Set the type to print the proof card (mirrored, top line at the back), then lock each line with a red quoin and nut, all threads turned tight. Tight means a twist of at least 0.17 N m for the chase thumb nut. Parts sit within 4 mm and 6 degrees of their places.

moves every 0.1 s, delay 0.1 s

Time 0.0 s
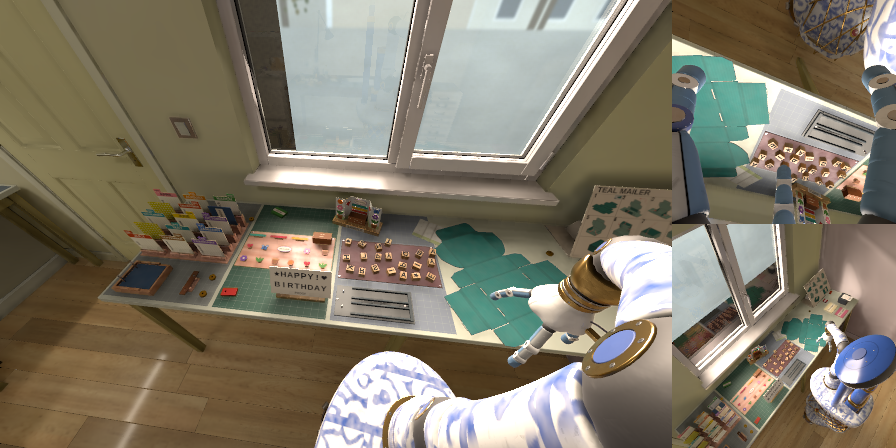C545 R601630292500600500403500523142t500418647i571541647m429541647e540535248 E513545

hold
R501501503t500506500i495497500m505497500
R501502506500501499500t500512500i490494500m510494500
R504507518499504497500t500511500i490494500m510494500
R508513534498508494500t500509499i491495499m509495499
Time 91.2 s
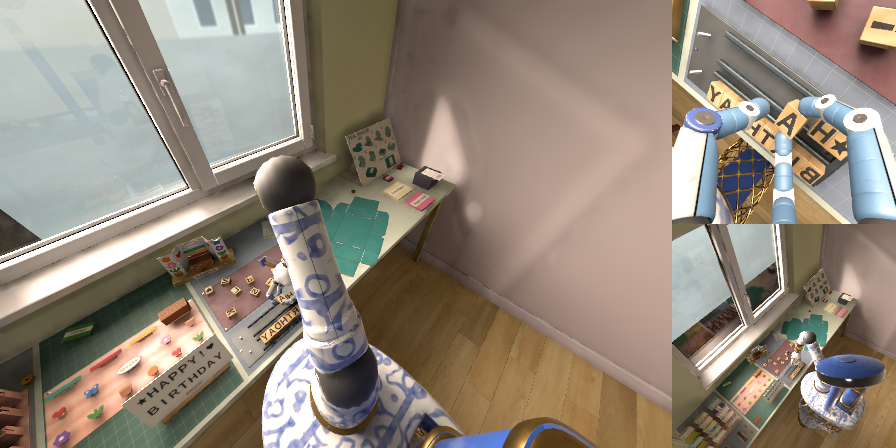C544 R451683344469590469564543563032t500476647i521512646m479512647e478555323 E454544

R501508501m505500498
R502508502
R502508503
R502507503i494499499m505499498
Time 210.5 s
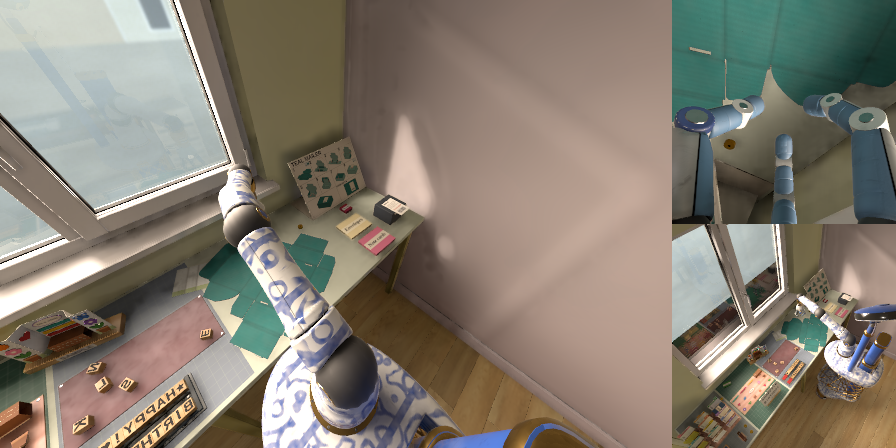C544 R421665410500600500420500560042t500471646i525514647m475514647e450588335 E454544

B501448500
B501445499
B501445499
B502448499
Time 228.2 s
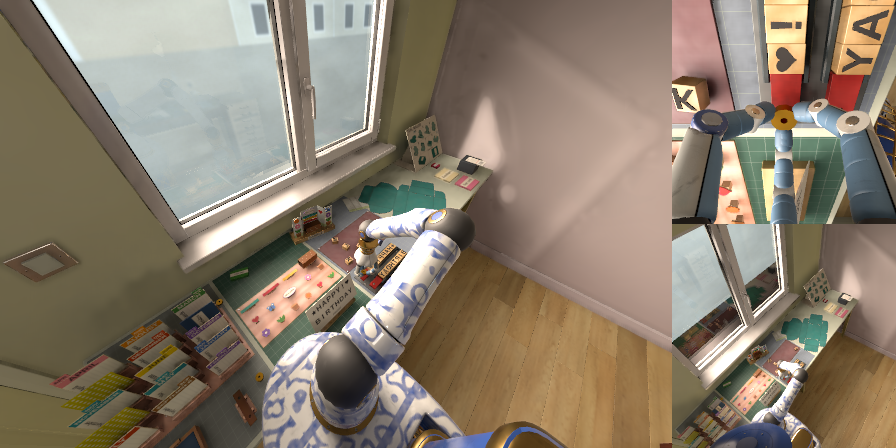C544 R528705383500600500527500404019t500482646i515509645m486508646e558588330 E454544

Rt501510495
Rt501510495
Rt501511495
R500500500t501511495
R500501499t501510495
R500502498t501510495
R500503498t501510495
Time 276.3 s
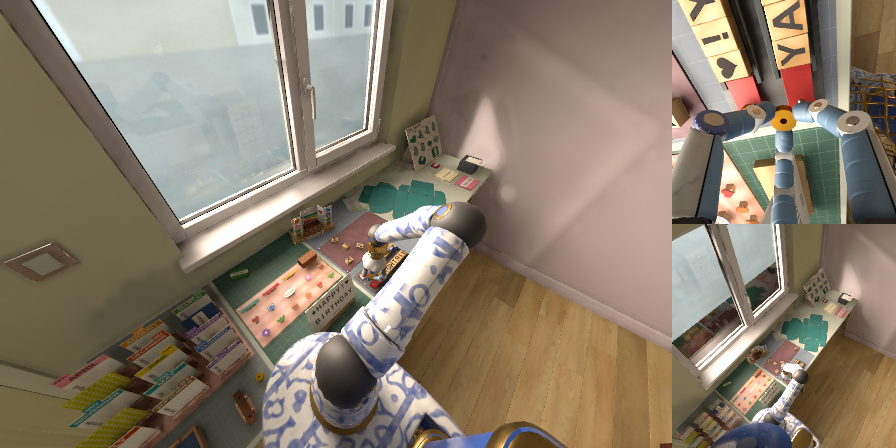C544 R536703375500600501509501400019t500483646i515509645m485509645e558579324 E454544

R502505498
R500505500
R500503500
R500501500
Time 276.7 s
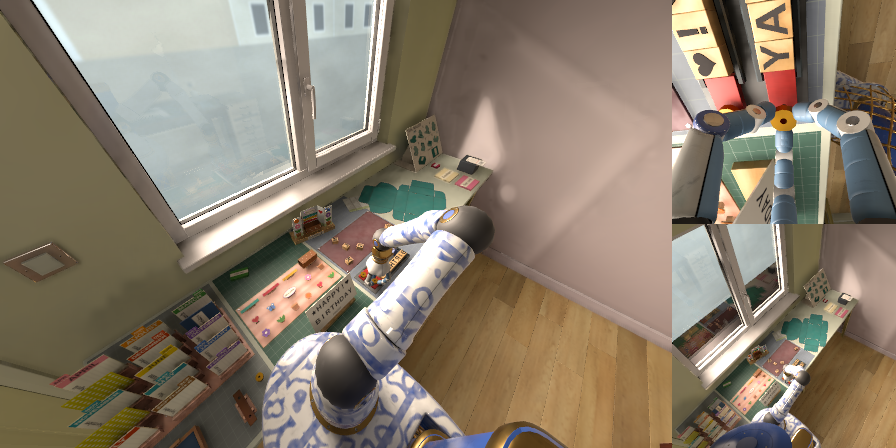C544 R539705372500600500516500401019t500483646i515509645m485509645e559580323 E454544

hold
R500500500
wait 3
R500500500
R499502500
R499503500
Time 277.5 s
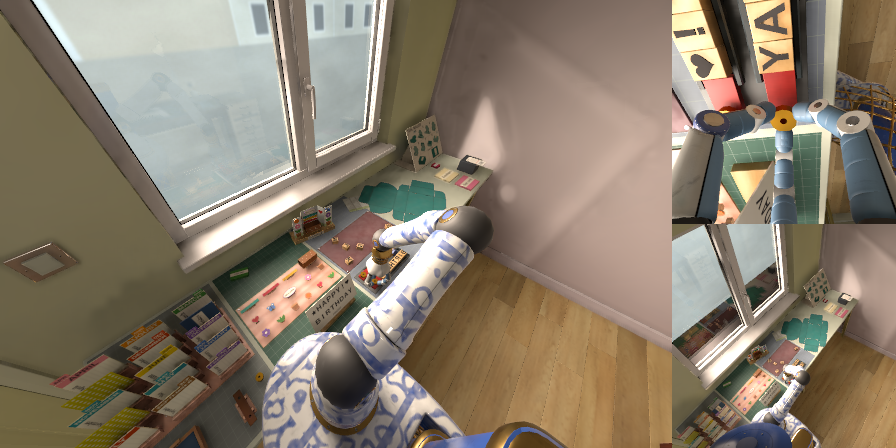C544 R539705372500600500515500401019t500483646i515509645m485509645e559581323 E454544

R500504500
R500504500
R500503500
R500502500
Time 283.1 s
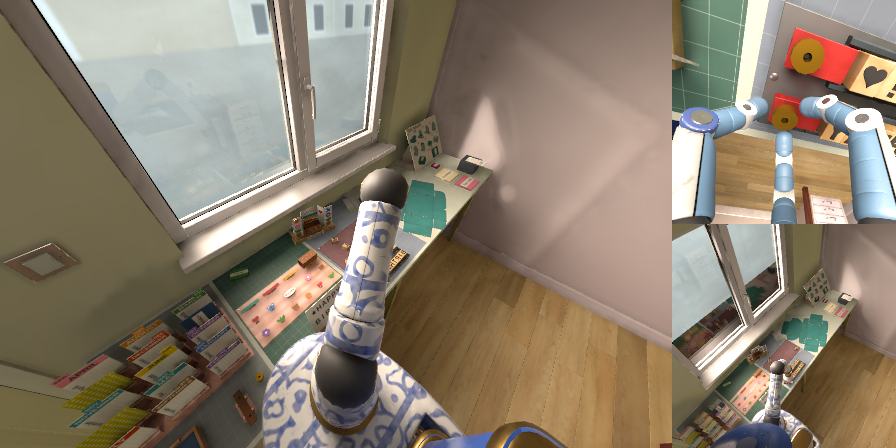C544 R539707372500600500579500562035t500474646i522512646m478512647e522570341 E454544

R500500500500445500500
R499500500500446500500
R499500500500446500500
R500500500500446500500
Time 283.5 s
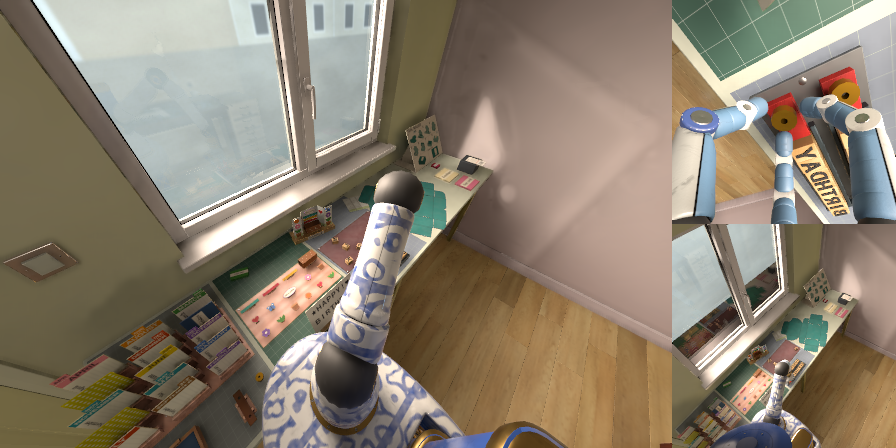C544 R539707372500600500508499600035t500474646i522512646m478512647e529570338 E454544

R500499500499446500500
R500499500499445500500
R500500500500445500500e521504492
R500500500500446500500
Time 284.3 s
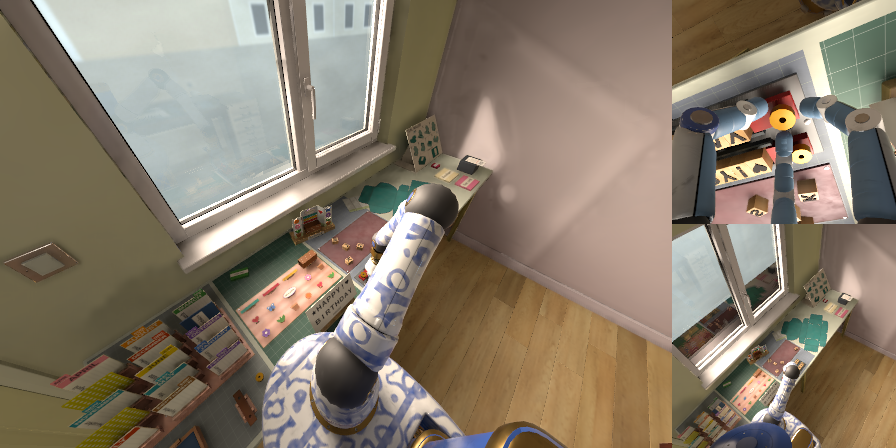C544 R538707372500600500400500500035t500474646i522512646m478512647e544574332 E454544

R500501499500450500500
R500501500500456500500t500502500i498499500m502499500
R500501500500467500500t500508500i493496500m504498500e513507494
R500500500500477500500t500510500i492495500m504497500
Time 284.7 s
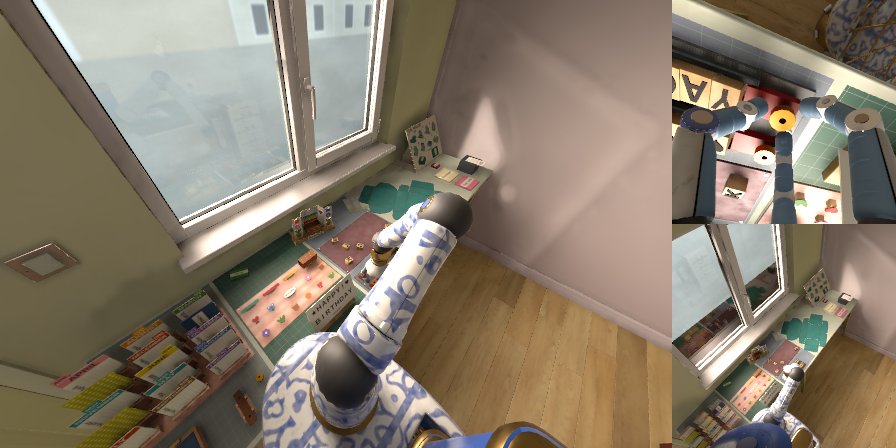C544 R538708372500600500424500435033t500476646i521512646m479512647e551577329 E454544

R500500500500486500500t500504500i496498500m504497500
R499500500500493500500t500499500i496498500m504497500
R499500500500500500500t500501500i499500500m502499500
R499500500500504500500t500508498i493496497m506497497
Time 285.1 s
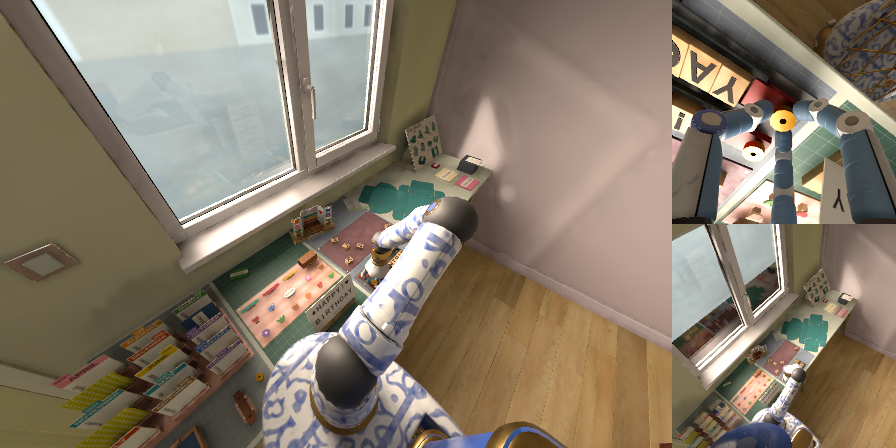C544 R538708372500600500437500422022t500480647i516509647m484509647e554578328 E454544

R499500500500511500500t500513495i487493493m512493493
R499500500500519500500
R499500500500530500500t500512494i486493492m512492493
R499499500500540500500t500513493i484493491m513491492
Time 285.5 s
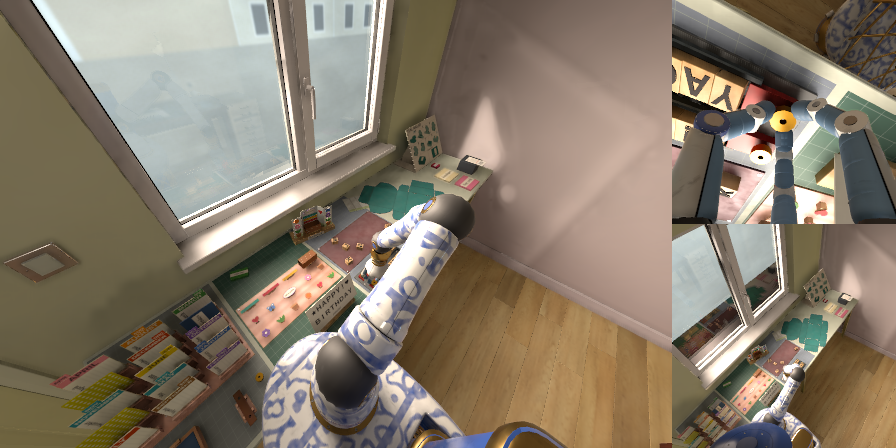C544 R538708372500600500422500437019t500482647i515508646m485509646e552577329 E454544

R499499500500549500500t500515493i482492490m514490491
R499499500501554500500
R499499500501556500500i483492491
R500499500500556501500
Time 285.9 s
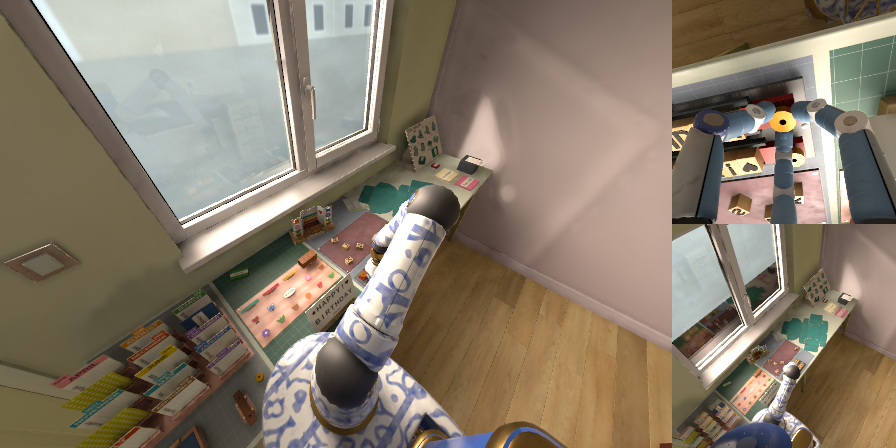C544 R538708372500600500400500506018t500482646i514507646m485508646e545574332 E454544

R500499500500556501500
R500499501500556500500
R500499501500555500500
R500499500500555500500
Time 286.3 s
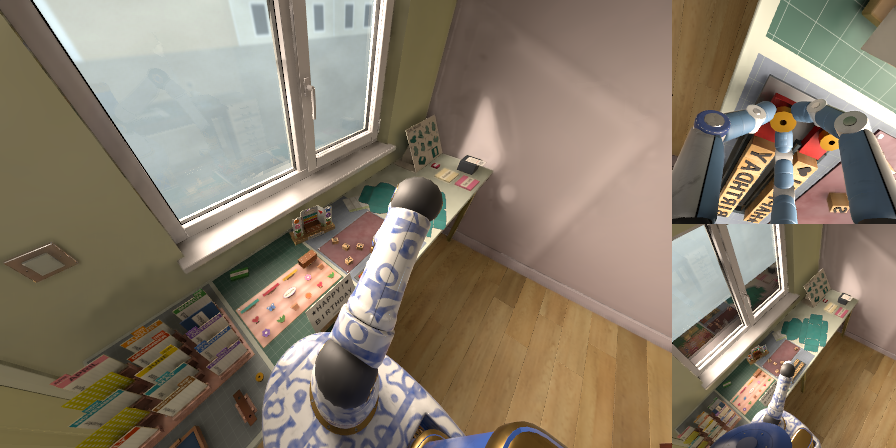C544 R539708372500600500438500578018t500483646i514508646m485509646e537572335 E454544

R500499500500556500500e486498505
R500499500500556500500
R501499500500555500500
R501499500500555500500
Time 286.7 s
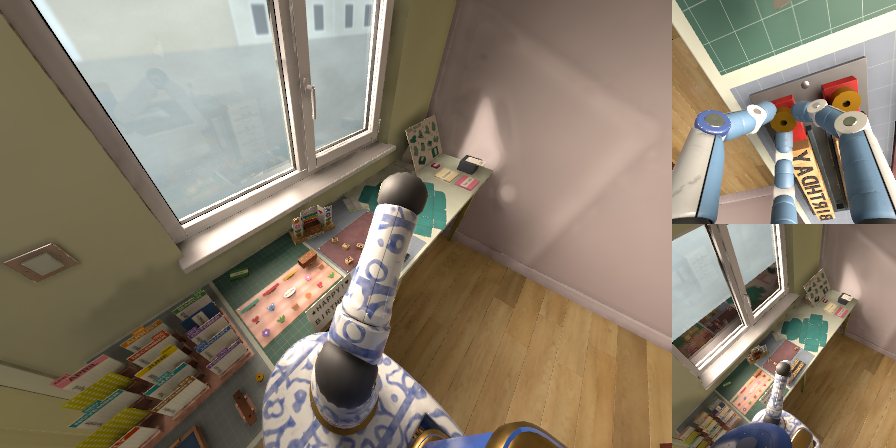C544 R539708372500600500517500599018t500483646i514508646m485509646e531571338 E454544

R501499499500555500500
R501499499500555500500
R500499499500556500500
R500499499500556500500t500513493i482492490
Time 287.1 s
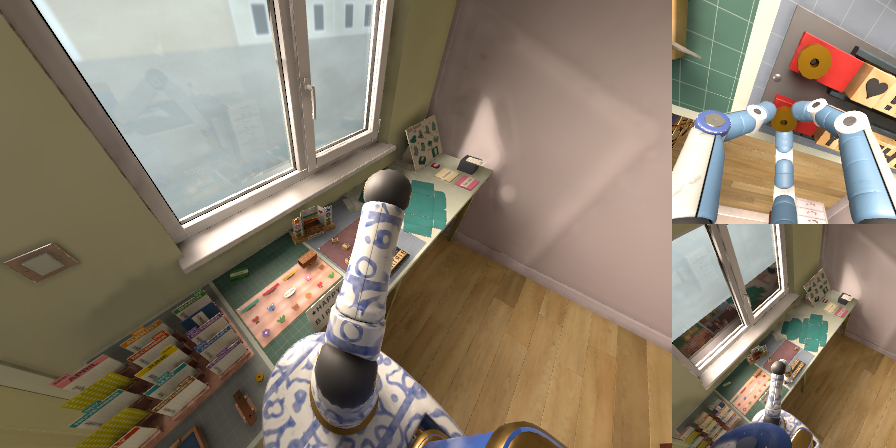C544 R539708372500600500584500554018t500483646i515508646m485509646e524571340 E454544

R500499499500555500500
R500499498499555500500
R500499498499555500500
R500499498500555500500
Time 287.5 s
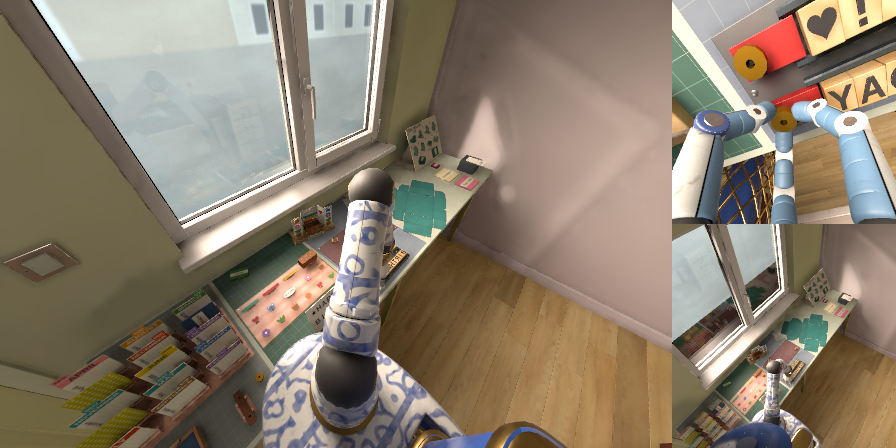C544 R539708372500600500596500473018t500483646i514508646m485509646e516572343 E454544

R499499498500550500500
R499499498499542500500
R499499498499531500500e491502502
R499499498500520500500
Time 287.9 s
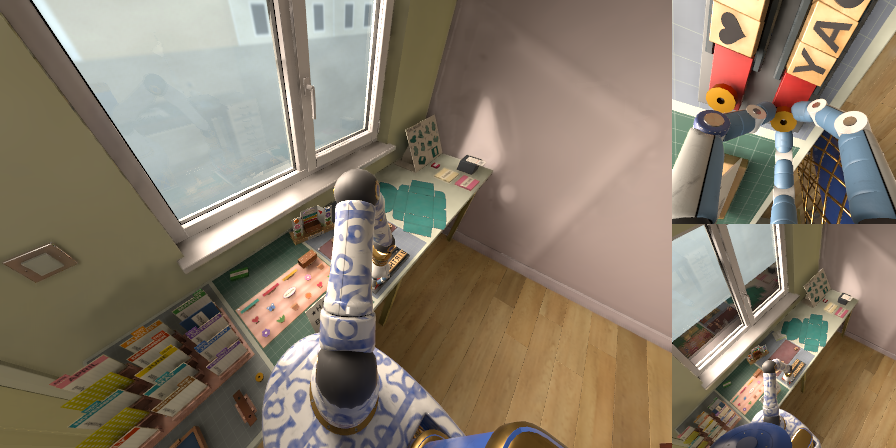C544 R539708372500600500557500418018t500483646i514508646m485509646e509573345 E454544

R499499498500510501500
hold
hold
R499499498499497500500t500510495i486494493m511492494
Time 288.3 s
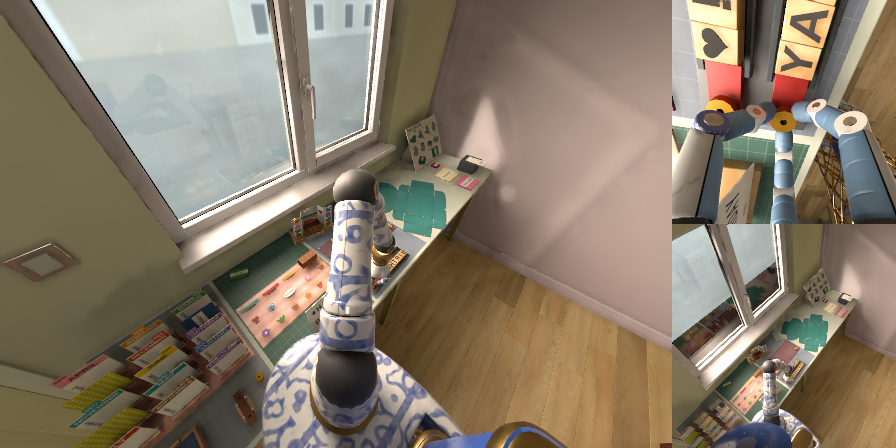C544 R539708372500600500545500410018t500483646i514508646m485509646e508573346 E454544

R499499498499494500500t500504499i495498498m504497499
R499498498500489500500t500499500i501500500m500501500
R499498498500481500500t500499500i501500500m499501500
R499498498500469500500t500499499i501501499m499501499
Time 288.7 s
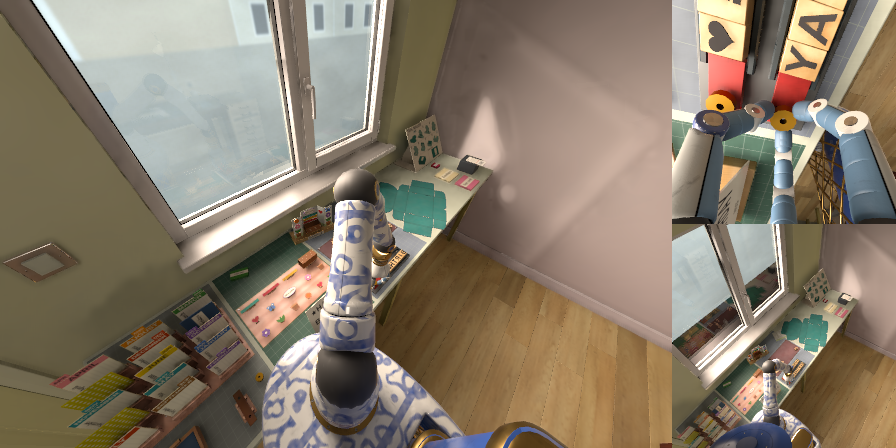C544 R539707372500600500554500416022t500481647i516509647m484509646e509573345 E454544

R500498499500460500500t500499499i501501499m498501499
R500499499500452500500t500495499i505503499m495503500
R500500500500447500500t500495500i506503500
R500500501500445500500
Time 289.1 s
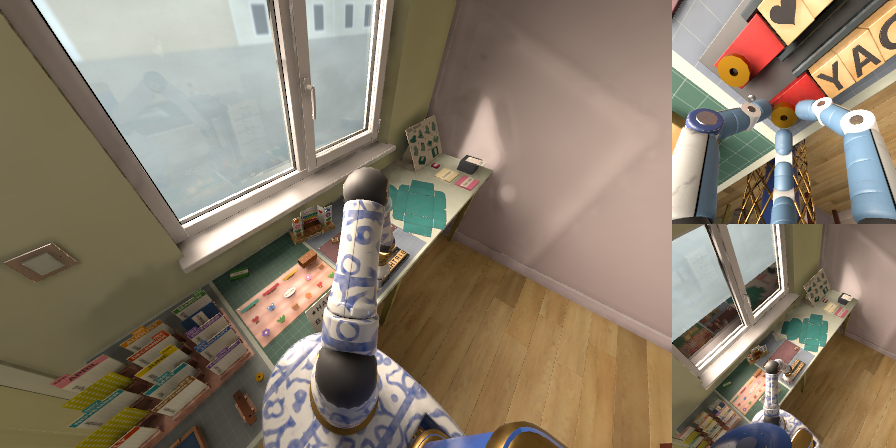C544 R539707372500600500593500464029t500477646i519511646m481511646e514571344 E454544

R500499500500445500500m498501501
R500499500500446500500
R500500500500446500500
R500500500500445500500t500499500
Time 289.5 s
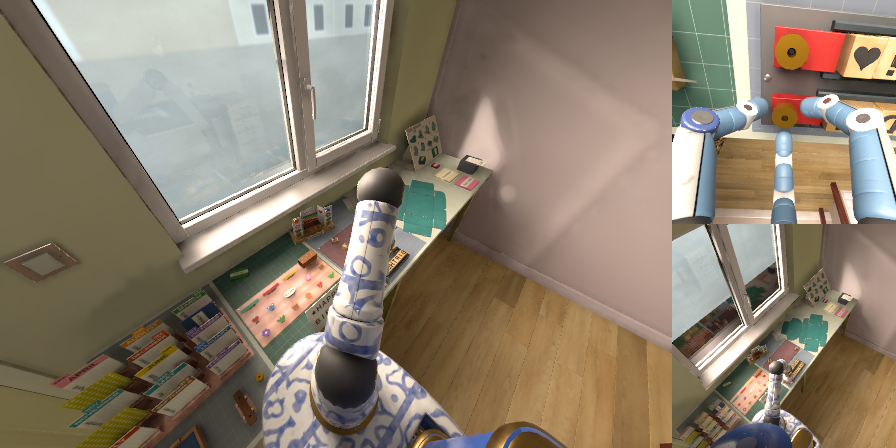C544 R539707372501600500590499544035t500475646i522513646m478513647e521570341 E454544

R500500500500445500500
R500500500500446500500
R500500500500446500500
R500499500500446500500
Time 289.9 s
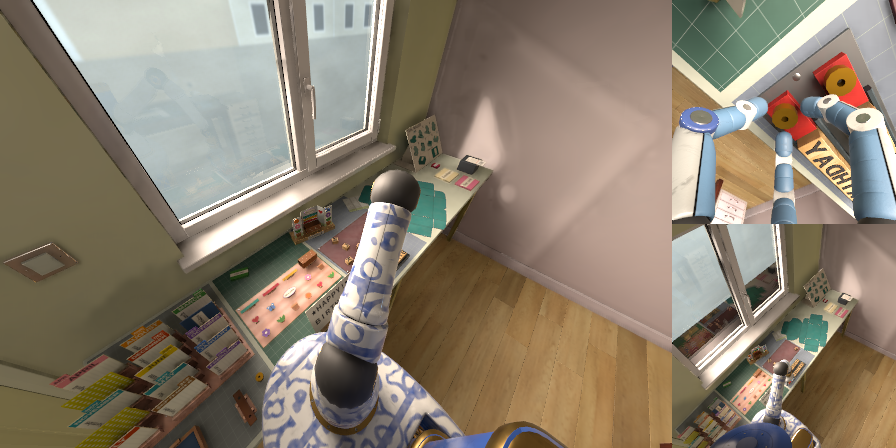C544 R539707372500600500528499596036t500474646i522513646m478513647e527570339 E454544

R500499500499446500500
R500500500499445500500e520503492
R499500500500445500500
R500500500500446500500
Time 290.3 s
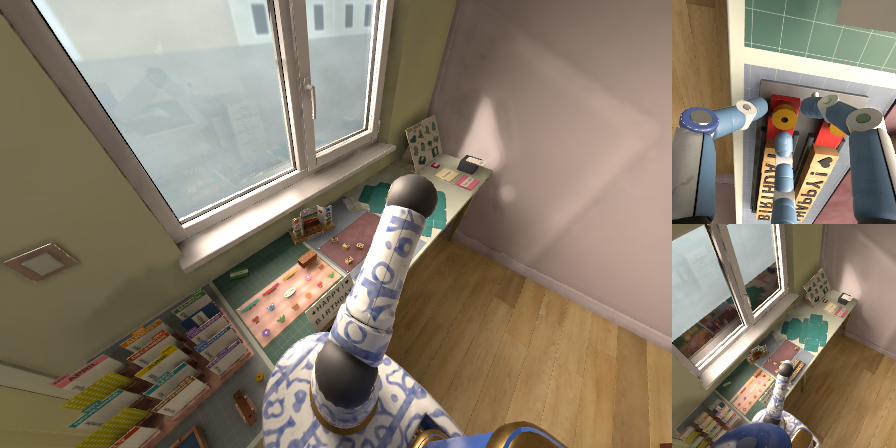C544 R539707372500600500448500586036t500474646i522513646m478513647e535571336 E454544

R500500500500446500500
R500500500500446500500
R500500499500446500500
R500500500500445500500
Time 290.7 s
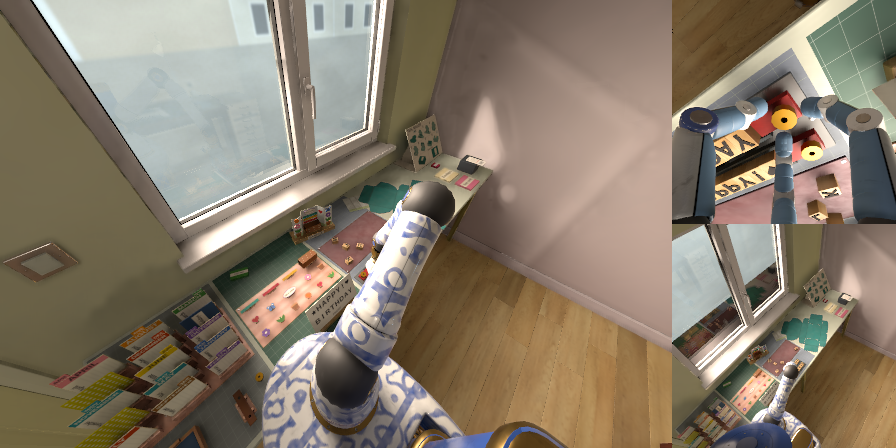C544 R539707372500600500402500521036t500474646i522513646m478513647e542572332 E454544

R500500500500446500500
R500500499500450500500
R499500500500456500500t500502500i498499500m503499500e516508493
R499501500500466500500t500508500i494496500m505498500
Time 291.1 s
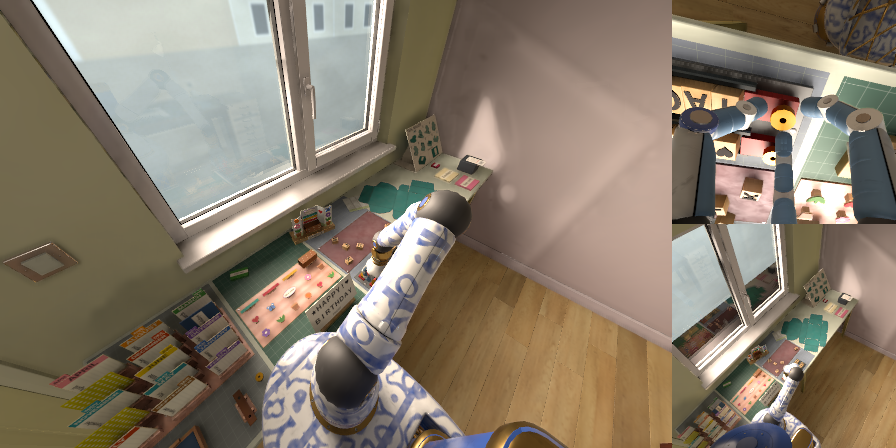C544 R539707372500600500416500446036t500474646i522513646m478513647e550575329 E454544

R500501500500477500500t500510500i491495500m505497500
R500500500500487500500t500504500i496498500m505497500
R500500499500494500500t500499500i496498500m505497500
R500500499500499500500t500503499i497498499m504498498
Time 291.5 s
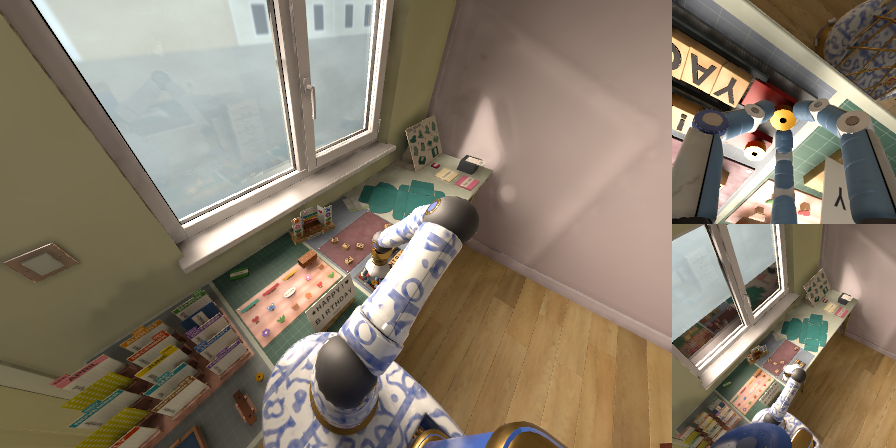C544 R539707372500600500436500423023t500481647i516509646m483510647e554578327 E454544

R500500500500504500500t500510497i491495496m509495495
R500500500500511500500t500512495i489493494m512493493
R500500500500518500500
R500499499500530500500
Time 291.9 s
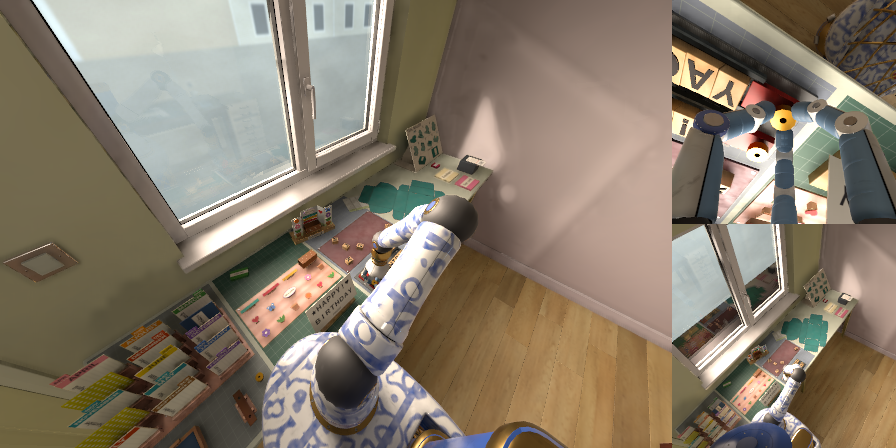C544 R538707372500600500429500430019t500482646i514508646m484510646e553577328 E454544

R500499500500541500500
R500499500500548500500i489493494m511492494
R500499500500553500500t500512495i488492493m513491493e485493506
R500499500500555500500t500513494i486491491m515490491
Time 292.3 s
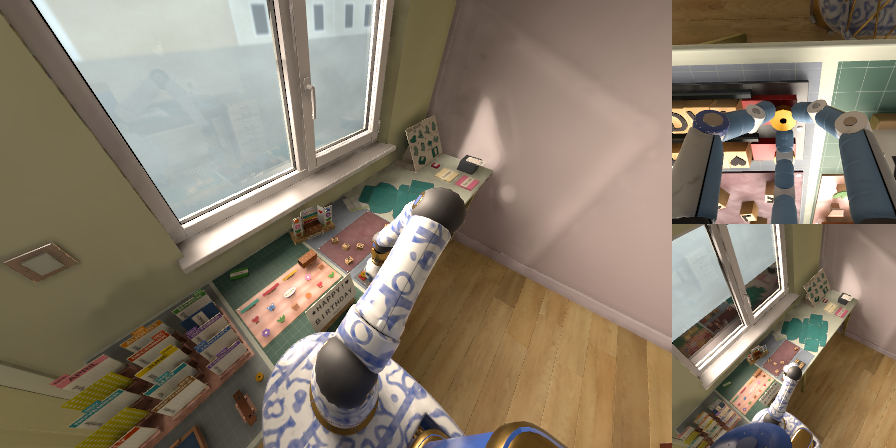C544 R539707372500600500401500485019t500482646i514508646m484510646e547575330 E454544

R500499500500556500500i485490491m515489491
R500499500500556500500
R501499500500555500500
R501499500500555500500
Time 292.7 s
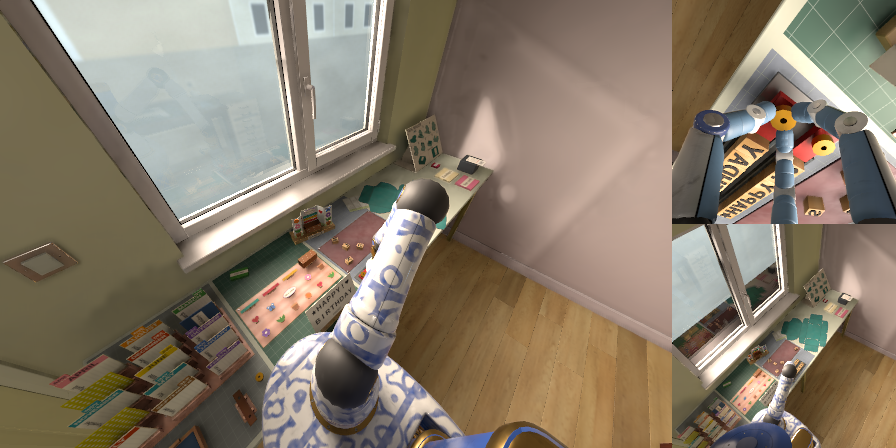C544 R539707372500600500423500564019t500483646i514508646m484510646e540572334 E454544

R501499500500556500500
R501499499500556500500
R501499499500555500500
R501499499500555500500
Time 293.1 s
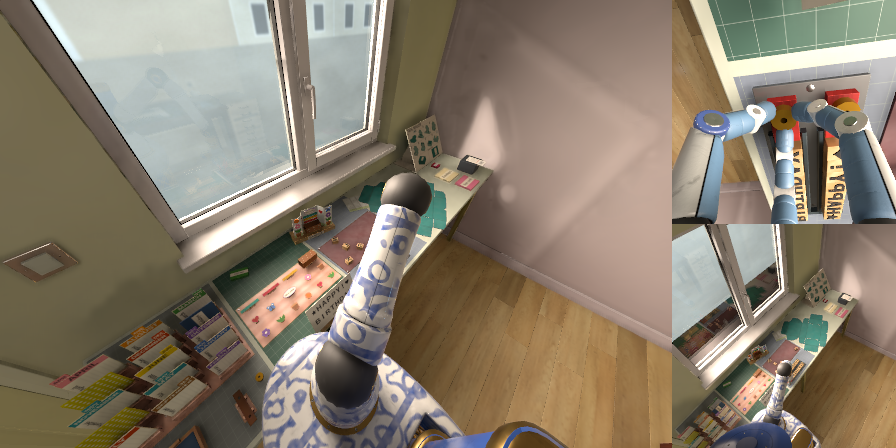C544 R539707372500600500496500600019t500483646i514508646m485510646e532571337 E454544

R501499499500556500500
R501499499500556500500
R500499499500555500500
R500500499500555500500
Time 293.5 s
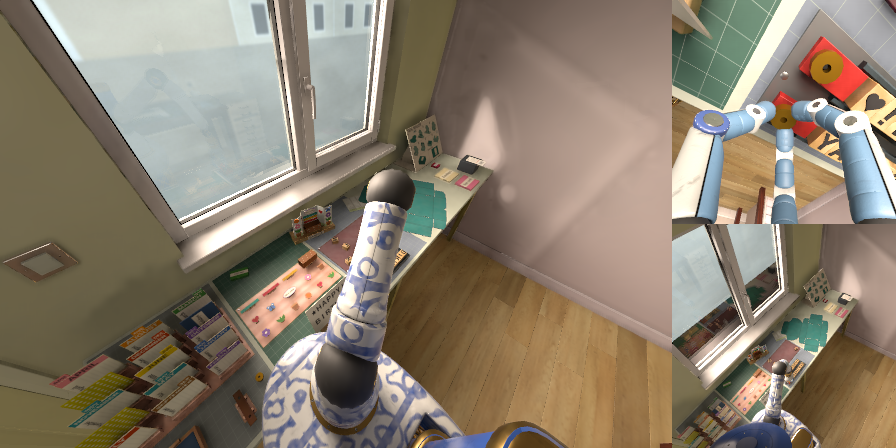C544 R539707372500600500571500570019t500482646i515508646m485509646e525570340 E454544

R500500499500556500500
R500499499500556500500e487501505
R500499499500555500500
R500500499500555500500
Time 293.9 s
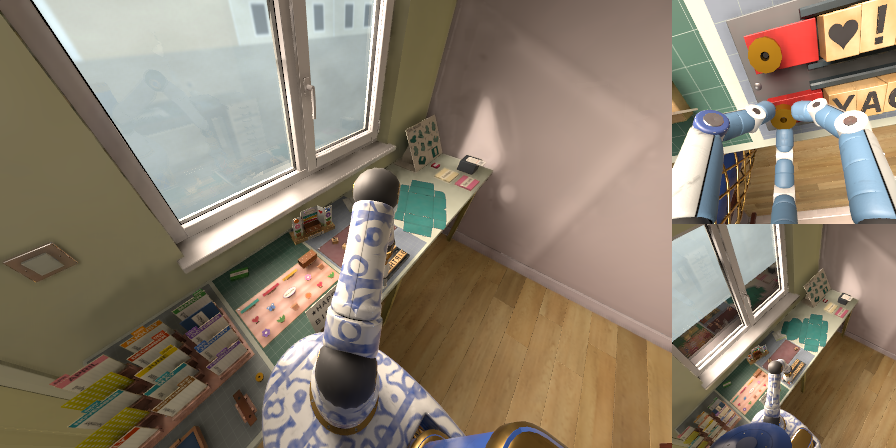C544 R539707372500600500600500494019t500482646i515508646m485509646e519571342 E454544

R499500499499554500500
R499500499499550500500
R499500499500543500500t500514493i484491490m513489491
R499499499500531500500
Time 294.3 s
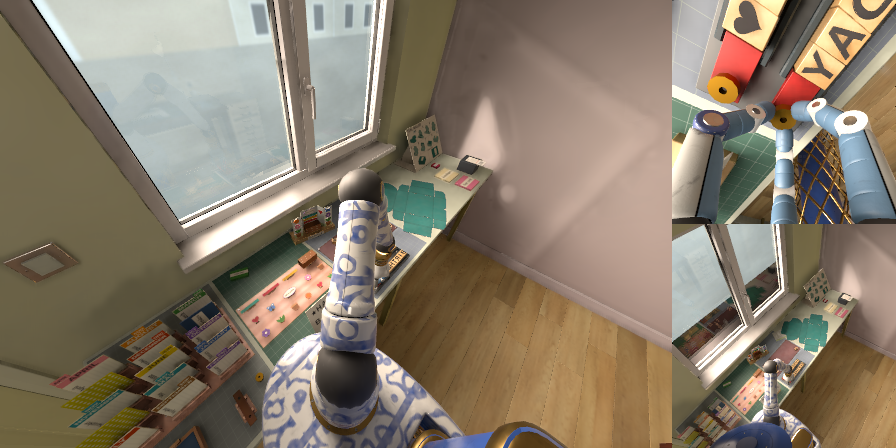C544 R539707372500600500567500426019t500482646i515508646m485509646e511573345 E454544

R500500499500520500500
R499500499500510500500
Rt501512495i487493493m511491494
Rt501513494i485492492m512490493
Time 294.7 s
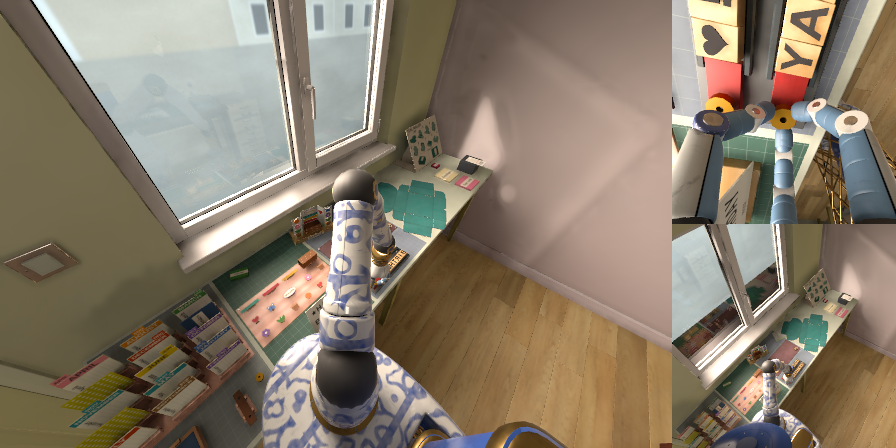C544 R539707372500600500545500411019t500482646i515508646m485509646e508573346 E454544

Rt501514493i484491491m513490492
Rt500511495i488493493m510492494
R499499499500498500500t500504498i496498498m504497498
R500499499500495500500t500499500i501500500m499500500
R500499499499489500500t500499500i501500500m499501500
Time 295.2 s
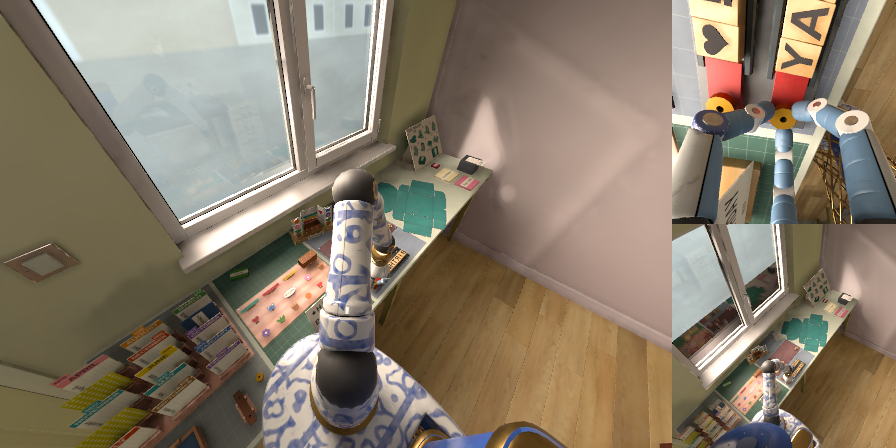C544 R539707372500600500546500411020t500481646i515508646m485509646e508573346 E454544

R500499499500481500500t500498500i501501500m498501500
R500499500500470500500t500498500i502501500m498501500
R500499500500460500500t500495500i505503500m495503500
R500499500500452500500t500495500i506503500
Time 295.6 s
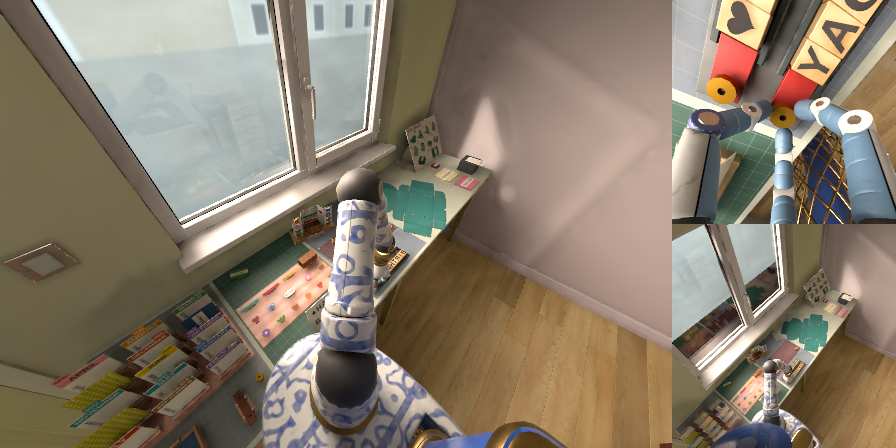C544 R539707372500600500574500433026t500478647i518510646m482510646e510572345 E454544

R500500500500447500500t500497500i504502500m496502500
R500500501500446500500
R500499501500446500500
R501499500500445500500
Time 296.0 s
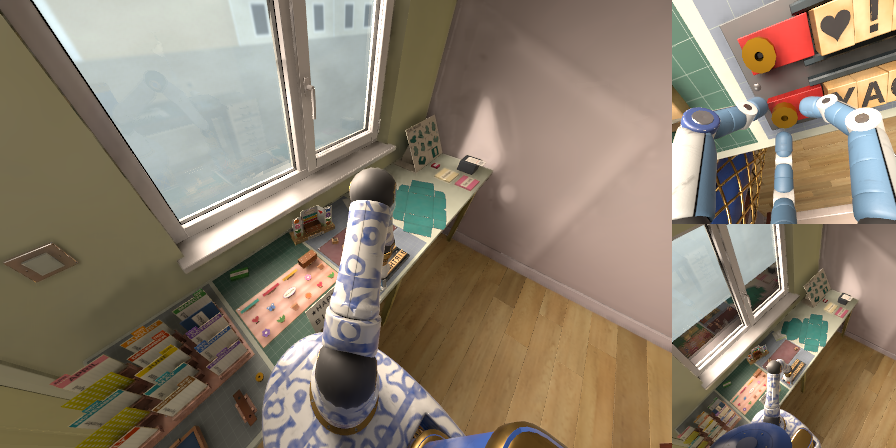C544 R539707372501600500600499505035t500474647i522512646m478512646e517571343 E454544

R501500500500445500500
R500500500500446501500
R499500500500446501500e521500492
R500500500500445500500
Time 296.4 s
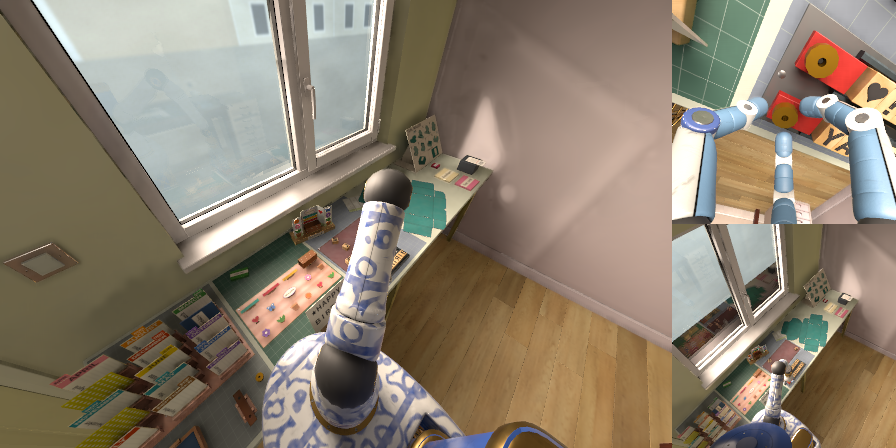C544 R539707372500600500564500577035t500474647i522512646m478512646e524570340 E454544

R500499500500445500500
R500499500500446500500
R500500500500446500500
R500500500500446500500
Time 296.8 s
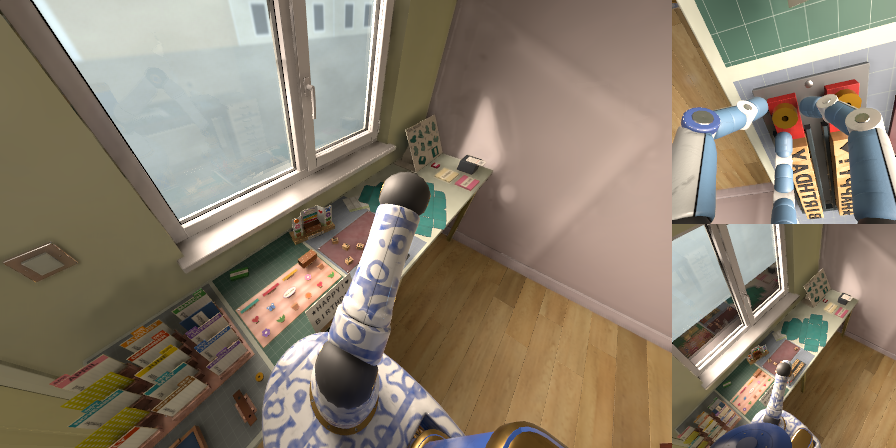C544 R539707372500600500487500599035t500474647i522512646m478512646e531570337 E454544

R500500500500446500500
R500500500500446500500
R500500500500445500500
R500500500500445500500
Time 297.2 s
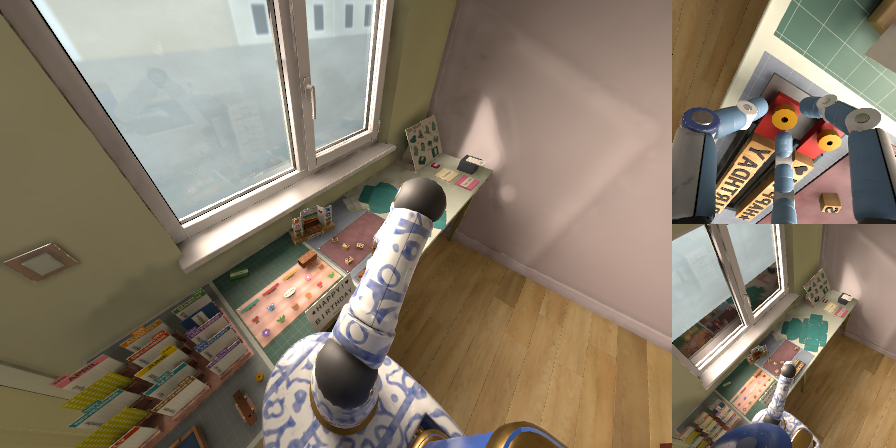C544 R539707372500600500419500558035t500474647i522512646m478512646e539571334 E454544

R500500499500446500500e521506491
R500500500500446500500
R500500500500446500500
R500500500500450500500
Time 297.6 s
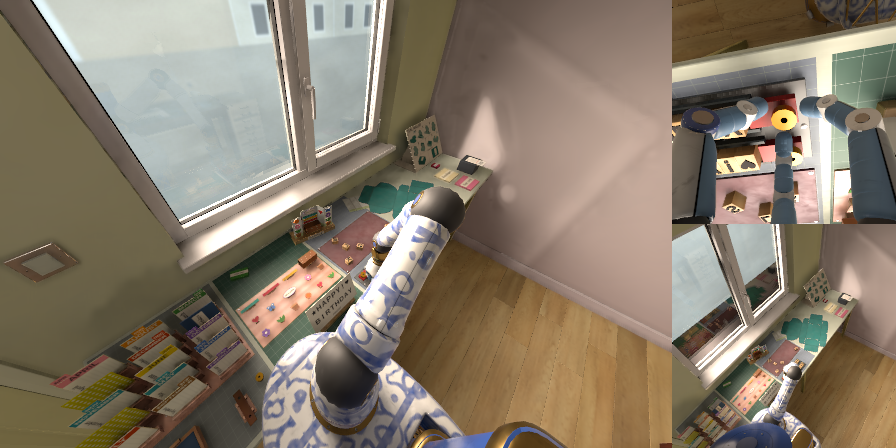C544 R539707372500600500402500480035t500474647i522512646m478512646e547574331 E454544

R500501499500456500500t500503500i498499501m502499501
R500501499500467500500t500506500i493497501m506497501
R500500500500477500500i494497500m509495500
R500500500500486500500t500506500i494497500m505497500
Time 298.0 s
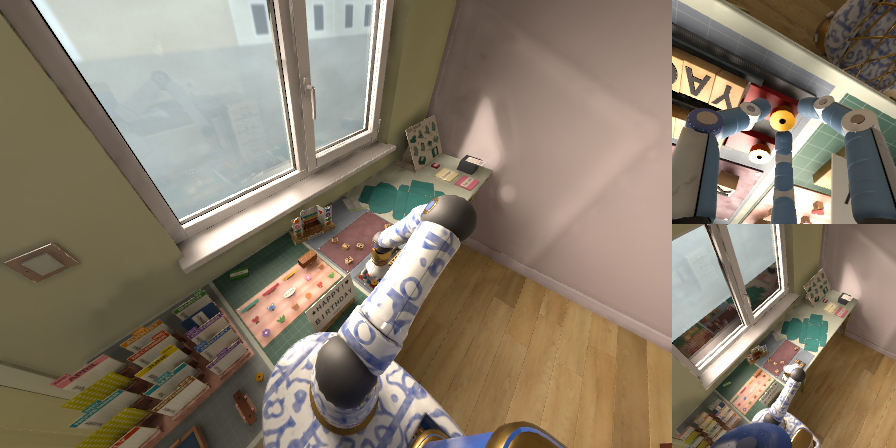C544 R539707372500600500430500429028t500478647i519511647m481511647e553577328 E454544

R500500500500494500500t500501499i498499499m502499499
Rt500504498i494497497m506497497
R500500499500503500500t500507496i490494494m511494494
R500500500500510500500t500507497i492495496m510495495e499499500
